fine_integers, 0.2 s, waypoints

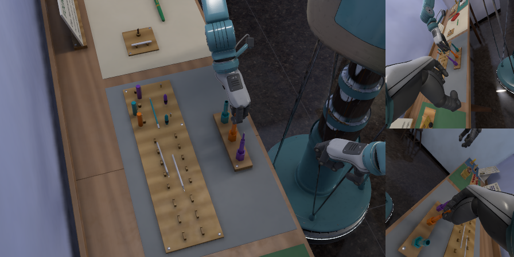R 376 -196 125, 0 0 -100, 53 85 0, 1, tips 14 38 124, 21 56 126, 4 54 124. L 421 99 206, 0 0 -100, 0 100 0, 29, tips 16 -17 107, 16 -77 108, 6 -44 75. Base. Camera 1018 160 1097, -45 -35 -82, -62 79 0
37567,-19588,12472,-8721,-30154,56,146,1417,3830,12421,2114,5582,12561,419,5369,12431,42122,9886,20556,41,31379,-16,2864,1573,-1664,10698,1620,-7677,10767,623,-4379,7453,0,0,0

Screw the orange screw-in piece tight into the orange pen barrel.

37650,-19497,12464,-14363,-27907,36,0,1590,4919,12063,2039,4791,12272,438,5130,12304,42107,9907,20581,44,31372,-8,2915,1544,-1585,10652,1642,-7655,10768,627,-4405,7400,-5,11,3
